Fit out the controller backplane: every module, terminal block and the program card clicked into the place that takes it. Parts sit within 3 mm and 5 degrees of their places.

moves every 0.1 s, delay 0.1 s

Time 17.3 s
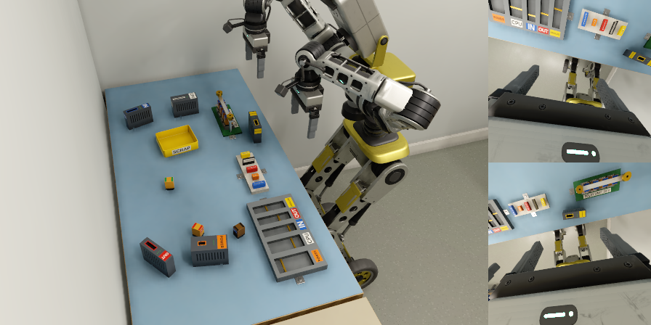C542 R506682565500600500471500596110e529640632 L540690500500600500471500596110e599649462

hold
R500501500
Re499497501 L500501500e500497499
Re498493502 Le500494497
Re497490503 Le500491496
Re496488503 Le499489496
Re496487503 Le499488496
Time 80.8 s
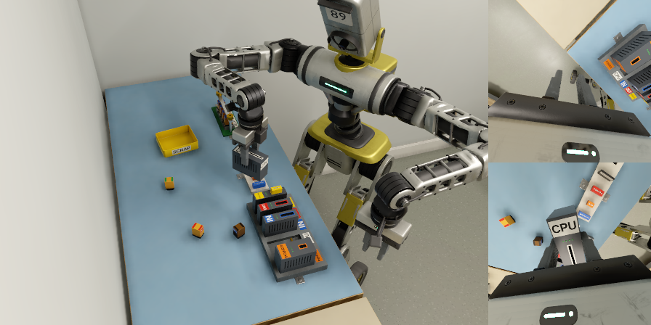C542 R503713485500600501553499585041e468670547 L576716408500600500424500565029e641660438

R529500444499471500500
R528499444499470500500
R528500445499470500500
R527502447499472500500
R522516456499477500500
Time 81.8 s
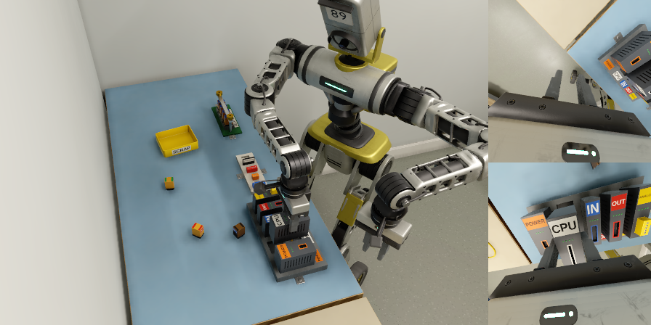C542 R528733440500600501471500596041e508679509 L576716408500600500424500565029e641659438

R499509500
R499504500
hold
hold
hold
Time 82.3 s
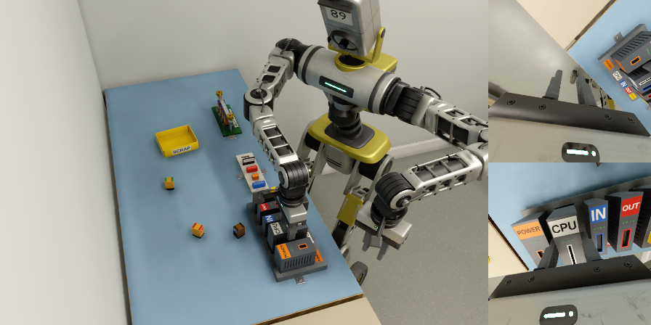C542 R527737440500600500471500596041e508680510 L576716408500600500424500565029e641659438

R499501500
R499503500
R499505500
R499506500
R500509500
R500513500
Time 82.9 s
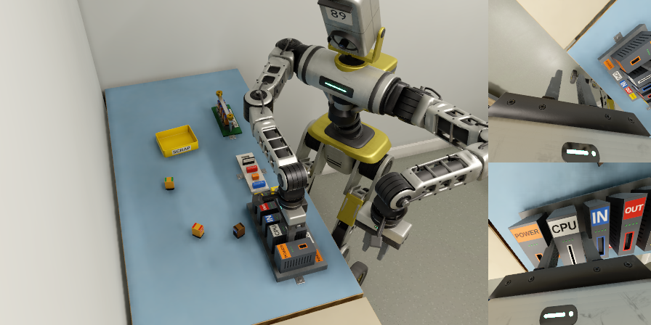C542 R527739440500600500471500596041e508681510 L576716408500600500424500565029e641659438

R499517500
R499519500
R499520500
R499515500
R499507500
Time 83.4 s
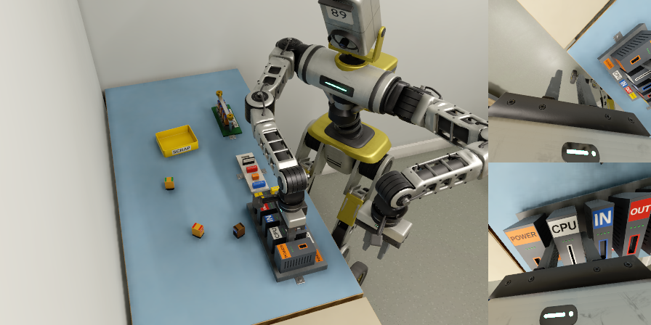C542 R527741440500600500471500596041e509683509 L576716408500600500424500565029e641659438

R499500500
R499498500
hold
hold
hold
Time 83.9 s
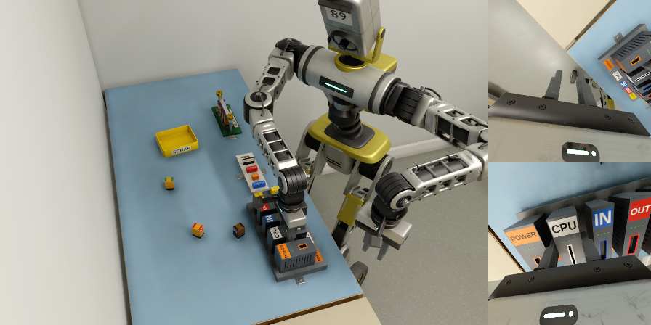C542 R527741440500600500471500596041e508683510 L576716408500600500424500565029e641659438

R499499500500500500510
R499500500500500500506
hold
hold
hold
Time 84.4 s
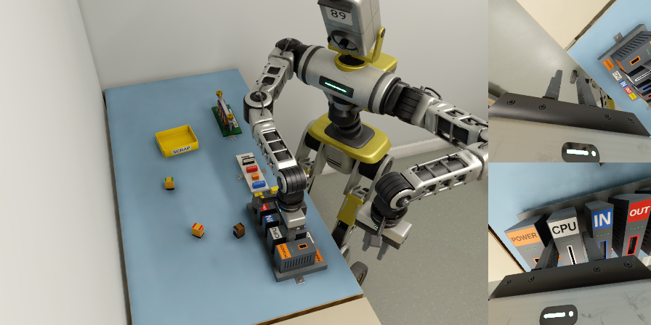C542 R527741440500600500471500596047e508682510 L576716408500600500424500565029e641659438

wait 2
R501477500
R500454501 L498500503500500500489
R494450505 L489501517500502500500
R486459511 L478503533500505500500
R471470521 L471504544500506500500
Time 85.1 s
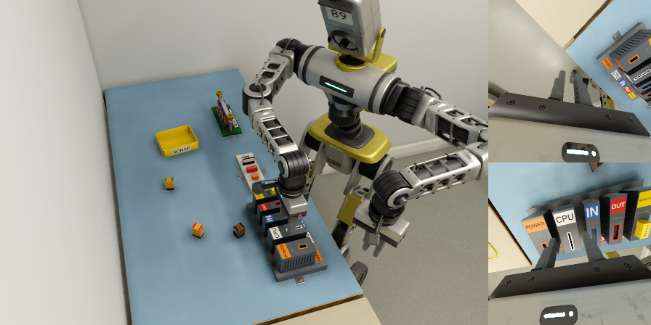C542 R526726441500600500471500596047e506674510 L574717411500600500425500566018e640659437

R459480531 L467505551500507500500e479491497
R453490537 L465505553500507500500e473489497
R451497538 L466505553500507500500e468489498
R451500537 L466506553501508501500e463490499
R452501537 L466505553501508501500
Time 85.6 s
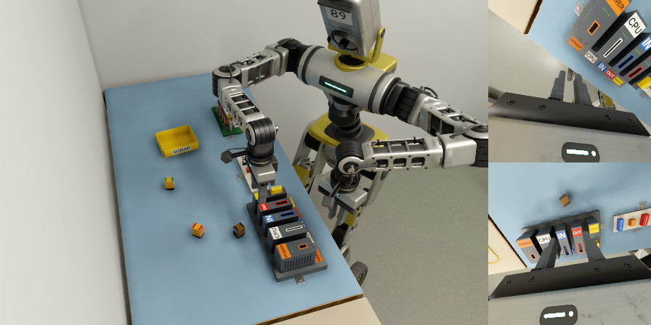C542 R502716460500600499471501596047e478670531 L554720441501600499436501576018e623653436

R452501538 L466505553500507500500
R451500538 L466505553500507500500
R451500538 L466505553501507500500e449493512
R452500537 L466505553501507500500e447494517
R451500537 L466505553500508501500e449497520
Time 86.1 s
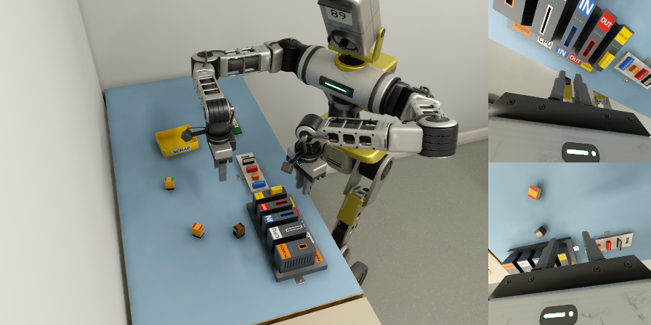C542 R475716481500600499471501596047e465672554 L536723471501600500447501585018e595650442

R451500537 L466505553500508501500e449501524
R452500538 L465505553501507501500e450503529
R452500537 L466505553501507500500e452505533
R457500532 L466505552500507500500e455507537
R467500526 L466505552500508501500e458509540
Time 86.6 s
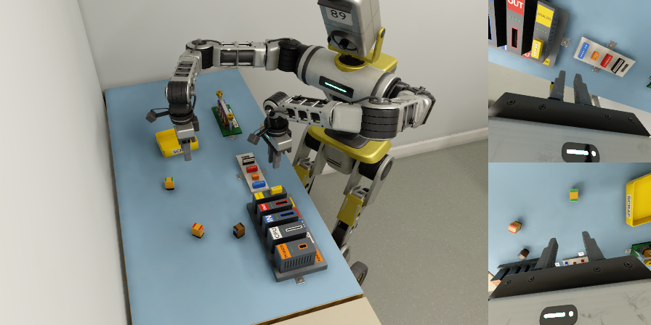C542 R448716502500600500471501596047e461673573 L517725501501600500460500591018e567652459

R482500515 L467508552500508501500e462513542
R494500504 L469513549500507501500e466516544
L478525534e475521533
L488534517500502500500e486521518
L495528505e493518506
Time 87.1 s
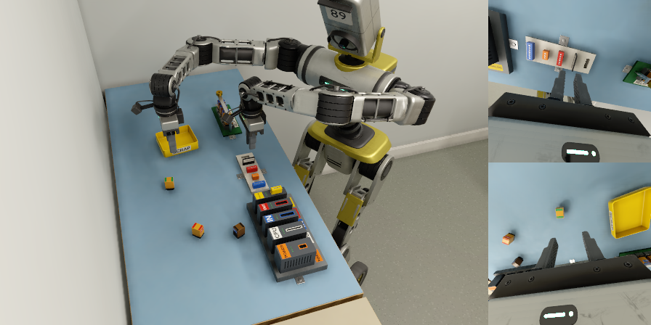C542 R441716508500600500471500596047e460673576 L502732525501600499470501595018e553659477

L499517500500501501500e498513498
L500509499e500509496
L500505499e500509496
hold
hold
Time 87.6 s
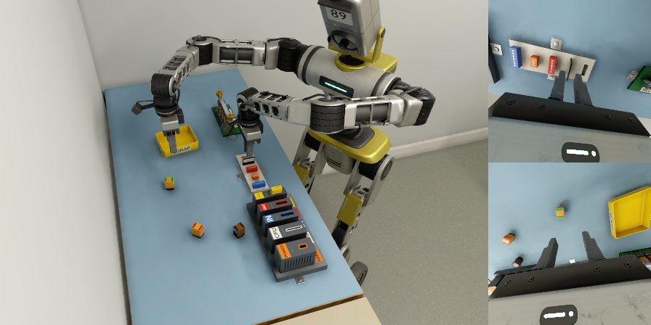C542 R442716507500600500471500596047e460673576 L501742526500600500471500596018e551666478

hold
L500513500
L500525500e498522499
L500520500e500522496
L500508500e500511498
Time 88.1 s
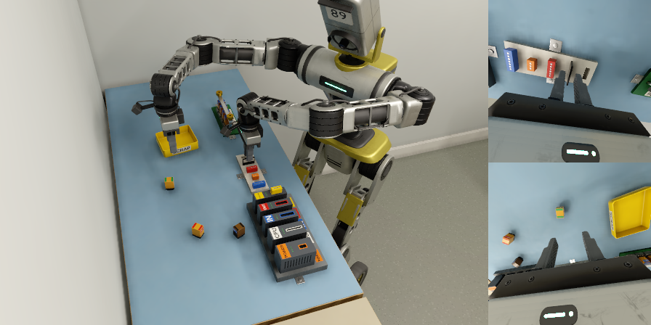C542 R442717507500600500471500596047e460673576 L501747526500600500471500596018e550671478

L500502500e500502500
hold
hold
L500500500500500500482
hold
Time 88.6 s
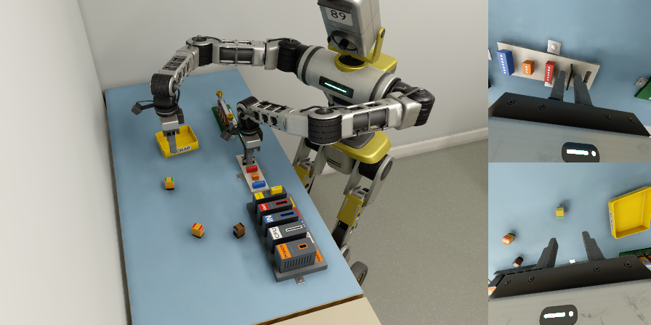C542 R442716507500600500471500596047e460673576 L501749526500600500471500596018e550674477

hold
hold
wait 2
L500483500
L500464499
L502450494e507471493
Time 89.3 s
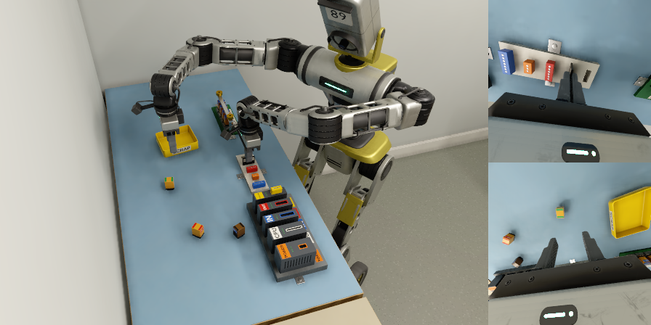C542 R442716507500600500471500596047e460673576 L501744526500600500471500596002e551670476

L505445487
L511454471
L517470454
L521485444
L522495441e536496459
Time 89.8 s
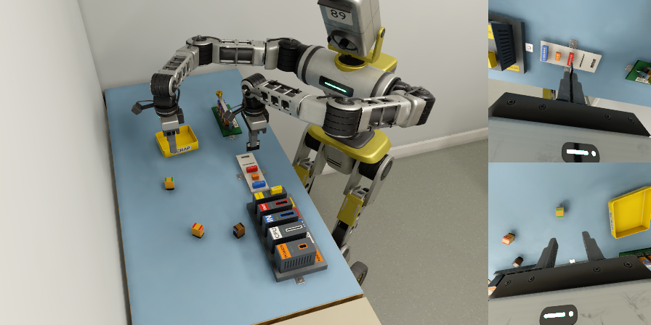C542 R442716507500600500471500596047e460673576 L506722513500600500471500596002e559659465

L522500441e538498463
L522501441e539501467
L522501441e540503471
L523500441e540503475
L523500441e540505478
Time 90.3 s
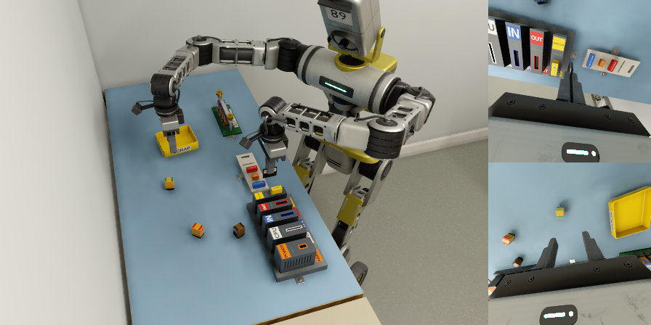C542 R442717507500600500471500596047e460673576 L519721477500600500471500596002e585660442

L522500441e538506482
L521502443e532506487
L519504448e528506490
L514507461e521507493
L509510474e512506496
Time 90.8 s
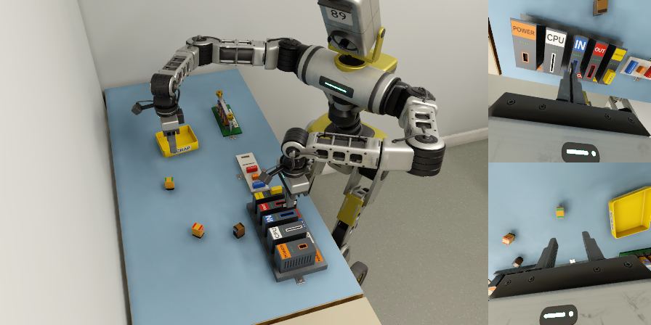C542 R442716507500600500471500596047e460673576 L529722449500600500471500596002e600662436

L504511487
L501509496
L500507500
L500505501
hold
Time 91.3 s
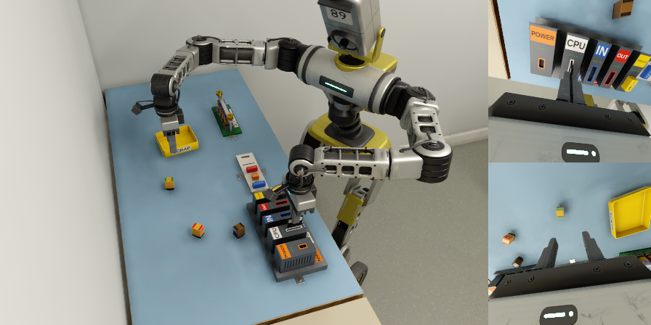C542 R442716507500600500471500596047e460673576 L532727441500600500471500596002e603665434

L500501500
L500501500
hold
hold
hold
L500502500
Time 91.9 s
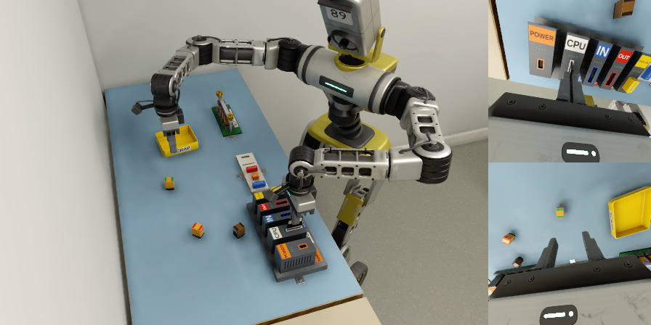C542 R442716507500600500471500596047e460673576 L532728441500600500471500596002e603666434

L500504500
L500505500
L500507501
L500511501
L500514500
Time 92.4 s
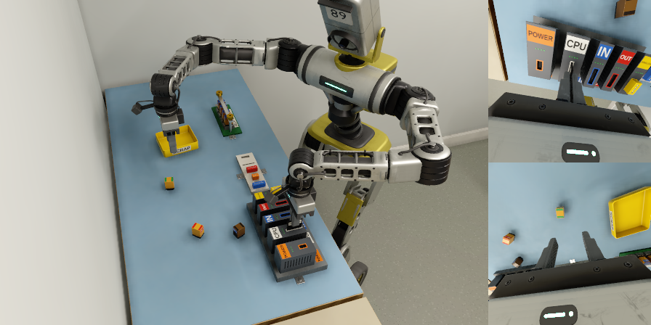C542 R442716507500600500471500596047e460673576 L532731442500600500471500596002e603668434

L500515500
L500515500
L500512500
L500508500
L500504500
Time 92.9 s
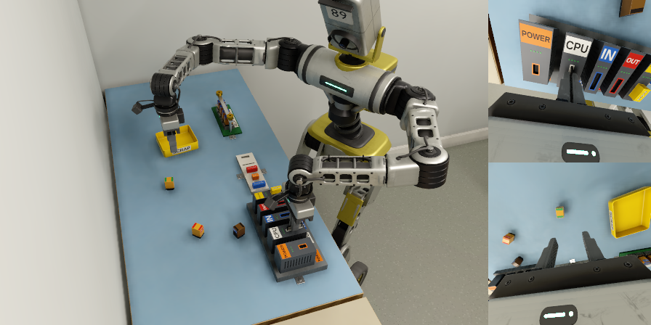C542 R442716507500600500471500596047e460673576 L532735442500600499471501596002e603669434

L500500500
L500499500
hold
hold
hold
L500500500501500500516
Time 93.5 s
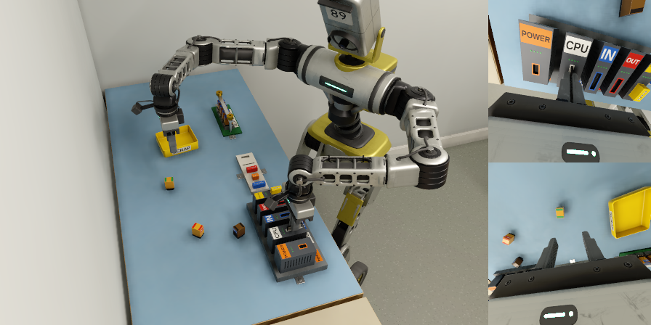C542 R442716507500600500471500596047e460673576 L532735442500600500471500596002e603669434

hold
L500501500
hold
hold
hold
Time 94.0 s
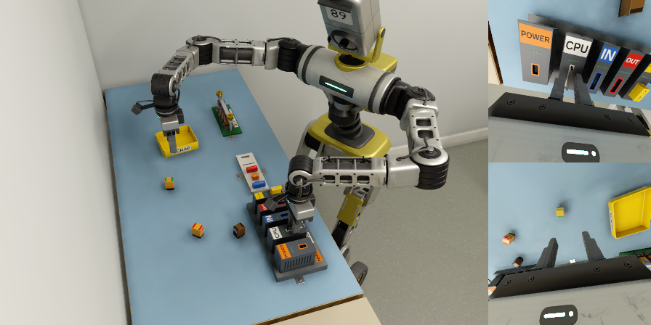C542 R442716507500600500471500596047e460673576 L532735442500600500471499596018e603670434

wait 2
L499485502
L497472507e497483503
L490472525
L483481543
L479490552
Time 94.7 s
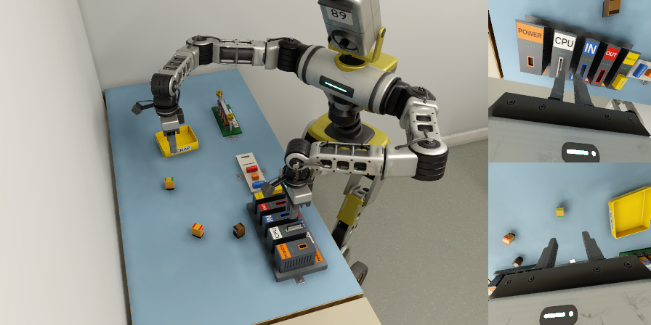C542 R442716507500600500471500596047e460673576 L528724452500600500471500596018e598663436

L478497555500500499511
L478500556e462494518
L478501555e463492521
L478500554
L478504553
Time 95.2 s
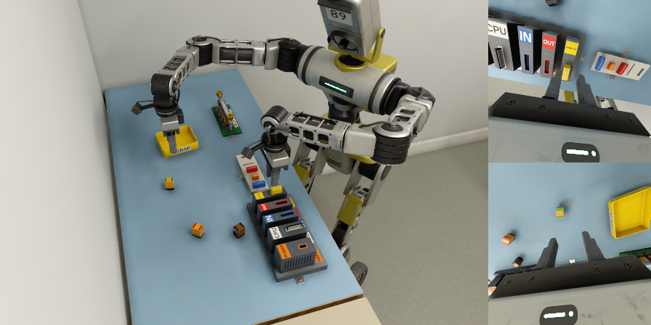C542 R442716507500600500471500596047e460673576 L517723480501600500471500596029e582661444

L481520546
L486534536
L493539520
L497536506500500501500
L499525500
